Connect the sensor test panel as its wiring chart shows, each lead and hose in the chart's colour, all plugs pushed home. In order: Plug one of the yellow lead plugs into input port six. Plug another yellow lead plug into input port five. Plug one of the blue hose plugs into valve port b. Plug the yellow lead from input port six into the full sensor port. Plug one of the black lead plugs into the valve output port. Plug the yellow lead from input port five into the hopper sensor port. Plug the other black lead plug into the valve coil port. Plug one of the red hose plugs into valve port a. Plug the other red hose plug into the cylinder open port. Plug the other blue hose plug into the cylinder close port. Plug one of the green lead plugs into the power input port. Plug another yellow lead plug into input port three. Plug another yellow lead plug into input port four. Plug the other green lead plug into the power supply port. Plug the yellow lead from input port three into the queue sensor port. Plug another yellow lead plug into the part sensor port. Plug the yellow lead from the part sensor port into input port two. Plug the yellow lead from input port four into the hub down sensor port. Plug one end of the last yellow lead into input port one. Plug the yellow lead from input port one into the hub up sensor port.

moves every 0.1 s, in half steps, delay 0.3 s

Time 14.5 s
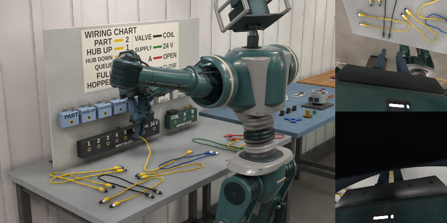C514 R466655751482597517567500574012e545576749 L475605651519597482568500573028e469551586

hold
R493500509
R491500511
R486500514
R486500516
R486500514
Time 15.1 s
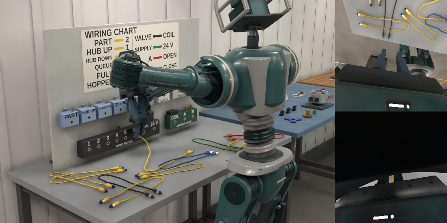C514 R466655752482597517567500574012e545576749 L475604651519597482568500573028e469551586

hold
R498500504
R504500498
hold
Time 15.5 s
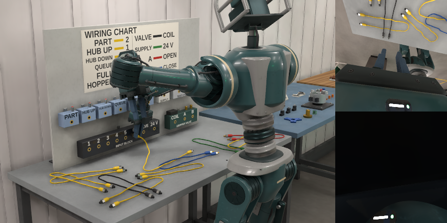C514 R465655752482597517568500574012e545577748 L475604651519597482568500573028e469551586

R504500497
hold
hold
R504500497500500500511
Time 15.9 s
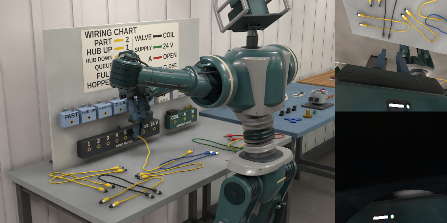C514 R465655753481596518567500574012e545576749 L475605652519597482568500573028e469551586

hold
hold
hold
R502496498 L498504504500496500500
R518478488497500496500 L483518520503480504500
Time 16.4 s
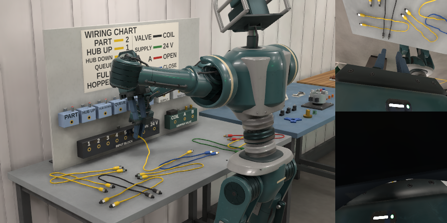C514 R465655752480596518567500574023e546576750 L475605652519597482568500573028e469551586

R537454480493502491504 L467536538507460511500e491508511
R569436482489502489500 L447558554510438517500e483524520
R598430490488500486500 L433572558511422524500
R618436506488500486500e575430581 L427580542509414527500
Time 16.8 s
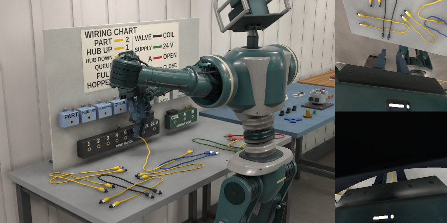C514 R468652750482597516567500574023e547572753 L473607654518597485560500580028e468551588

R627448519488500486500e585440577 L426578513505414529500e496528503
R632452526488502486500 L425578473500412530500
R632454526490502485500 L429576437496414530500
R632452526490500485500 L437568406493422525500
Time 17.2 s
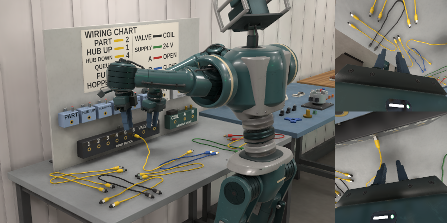C514 R488638749490599509568500574027e562557769 L459622664506600498509501600028e465557591

R632454528490500487500 L447560385491432521500
R632454528488500486500 L457558374490438519500
R630454528488500486500e619478528 L469560375488444517500
R632452528490502487500 L491570386489458511500
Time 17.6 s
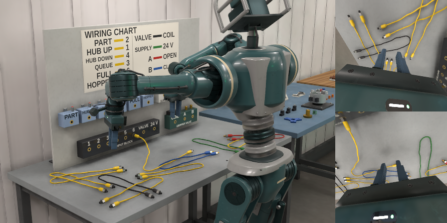C514 R516628754499600501568500574027e585550781 L445637650489599494452500588028e470564582

R632452528490502487500 L518578403491472507500
R632452528490500485500 L532568431496486503500
R630452528490500485500 L533548460
R620456524490500487500 L520524484
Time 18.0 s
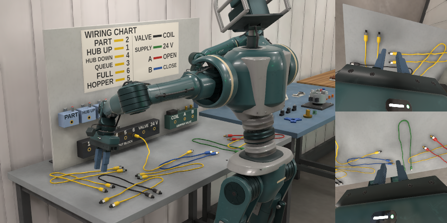C514 R546617760507599492568501573027e611547785 L441653624484597481423500564028e479569572

R608460523491500489500
R592466519493500489500 L500500500
R573474515493500491500
R543484509
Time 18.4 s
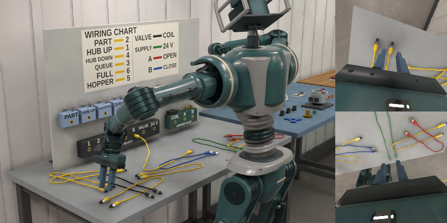C514 R569609764514598486568501573027e636552782 L445660618484597480422500562028e481570569

hold
hold
hold
L498520502500502500497
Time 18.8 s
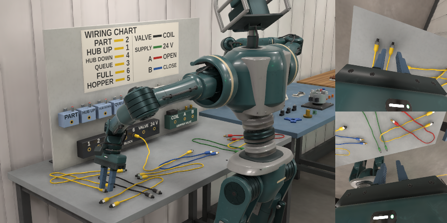C514 R581604766518597482568501573027e645555779 L445660618484597480422500563028e482570569

L496538503
L498542502500502500500
L500536500
L500530500
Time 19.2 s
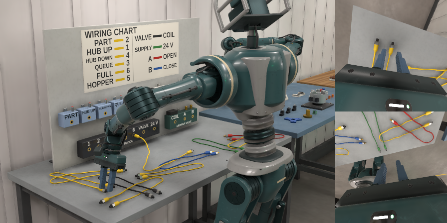C514 R581604766519597482568500573027e645555779 L445662618484597480423500563025e479570571

L500526500
L500518500
L500510500e500506504
Le500506502
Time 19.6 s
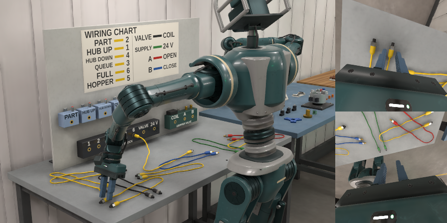C514 R581604766519597482568500573027e645555779 L445670619484597480423500564025e475570575

hold
hold
hold
L500508500500500500475
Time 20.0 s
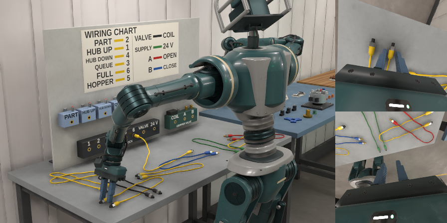C514 R581605766519597482568500573027e645555779 L445671619483597480423500564025e475570575

hold
hold
hold
hold
hold
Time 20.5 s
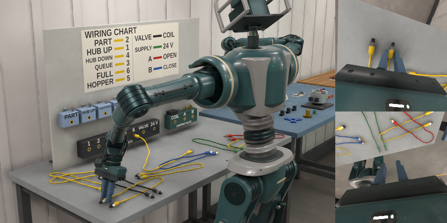C514 R581605766519597482568500573027e645555779 L445671619483596480423500564013e475570575

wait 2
L502480500
L503448504500504498500
L513414526500512500500
L526400549500522500500
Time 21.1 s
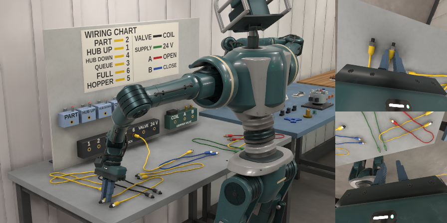C514 R581605766519597482568500573027e645555779 L445669619483597480423500564012e476570574

L538402573500530500500
L542410586498536500500
L545416592498538500500
L547416594500540498500
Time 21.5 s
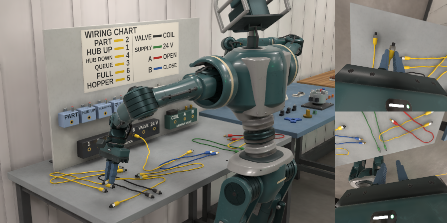C514 R581604766519597482568500573027e645555779 L450650628480597483433499574012e481570570

L549422595500540498500
L546428600500544500500
L543446610500550500500
L542464620500556498500
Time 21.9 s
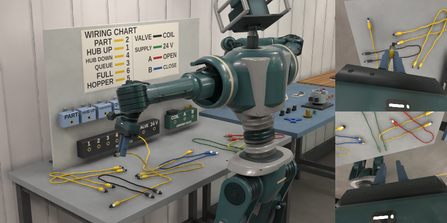C514 R581604766519597482568500573027e645555779 L460633647476597489457500590012e472566579

L537486627500558498500
L533502631502560498500
L528514632502562498500
L524522632502560500500
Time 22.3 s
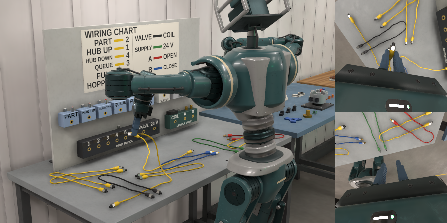C514 R581604766519597483568500573027e645555779 L469624672474596498494501600012e460560602

L515536627502554500500
L503552623502548500500
L492566618502540500500
L485574609502534500500
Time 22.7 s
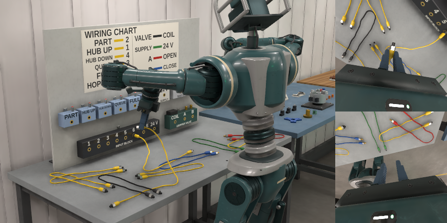C514 R581604766519597483568500573027e645555779 L474629699476597509536501593012e457561627

L476574598502528500500
L471570587502524500500
L463560572502518500500
L457550557502512502500
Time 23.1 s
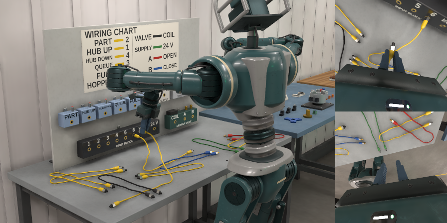C514 R581604766519597483568500573027e645555779 L472643722479597514559501581012e459569647

L455540543502506502500
L460530531502504500500
L476518515
L489506505
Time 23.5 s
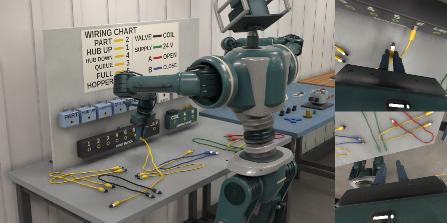C514 R581604766519597482568500573027e645555779 L464654736481597517567500574012e463576656

hold
hold
hold
hold
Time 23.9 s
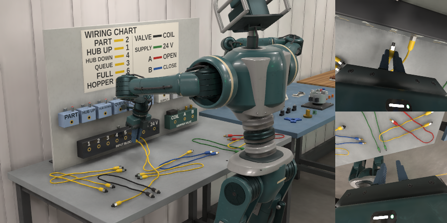C514 R581604766519597482568500573027e645555779 L462656738481597518568500574012e464577658

hold
hold
L481496506500498500500
L464492514500496500500
L468492514500496500500
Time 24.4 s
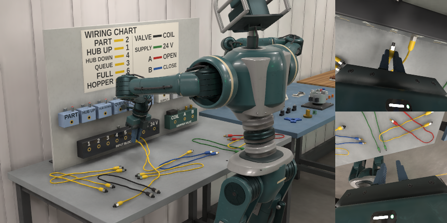C514 R581604766519597482568500573027e645555779 L462656738481597518567500574012e464577658

L485498510
L491500507
L491500507
hold
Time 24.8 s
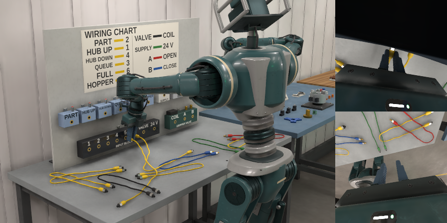C514 R581604766519597482568500573027e645555779 L457654740480597517566500575012e464577660

hold
hold
hold
hold
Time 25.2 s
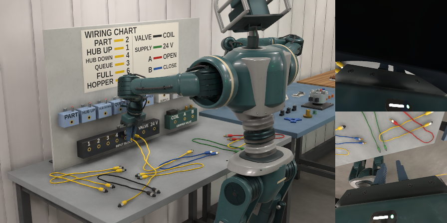C514 R581604766519597482568500573027e645555779 L456654741481597517566500575012e465578660

hold
L491500505
L487500509
L484500512
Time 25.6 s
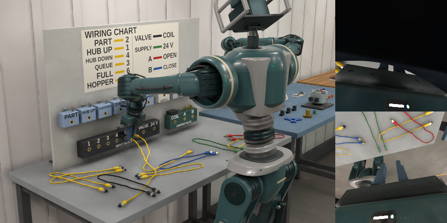C514 R581604766519597482568500573027e645555779 L456654741481597517566500575012e465578660

L482500512
L482500512
L487500509
L496500502
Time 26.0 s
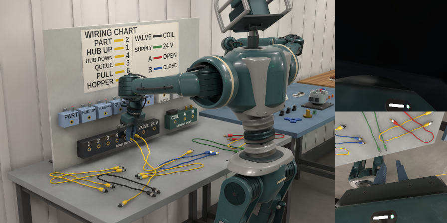C514 R581604766518597483568500573027e645555779 L455654741481597516566500575012e466578661

L500500496
L503500494
hold
hold
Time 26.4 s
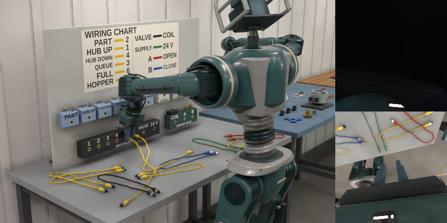C514 R581605766519597482568500573027e645555779 L455655742481597517566500575012e465578661

hold
hold
hold
L503500494498498500511
hold
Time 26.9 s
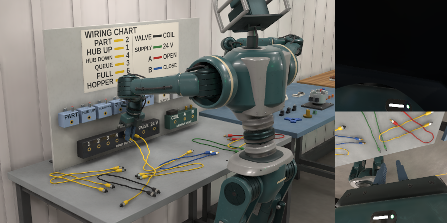C514 R581605766519597482568500573027e645555779 L455655742480596518566500575012e465578661

hold
L500498500500500500500
R498504500500502500500 L502496498500500500503
R487514488504518502500 L516476486497500496500
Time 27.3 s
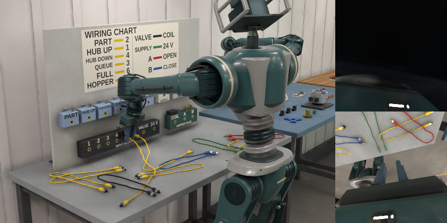C514 R581604766519597482568500573027e645555779 L455654741480596517566500575023e465578660

R473528477507536507500 L530452467493500491500
R456546465513556510500 L538430436489502489500
R443558457517572510500 L539422406488502484500
R437564452519580508500e449490518 L534424385486502482500
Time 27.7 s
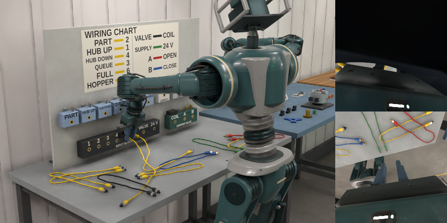C514 R579606765516597483574500567027e644555780 L458651739482597516566500575026e463575658

R437564450521582507500e429482522 L527432374486500484500
R439566450524584505500e403480523 L524438370484500484500e486462396
R441566451522584503500e377486519 L522440368484502484500e497466391
R443564453522582499500e356492511 L522440370484502482500
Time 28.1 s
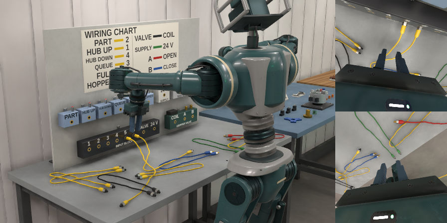C514 R567618756503599490598499522027e634554784 L465636719492599508567500575026e457566639

R445564453521582494500e341504497 L522440370484502482500
R445568451519582490500e335522480 L522438370484500484500
R449570452520582488500 L522438370486500484500
R459578457516576488500 L521440376486502484500
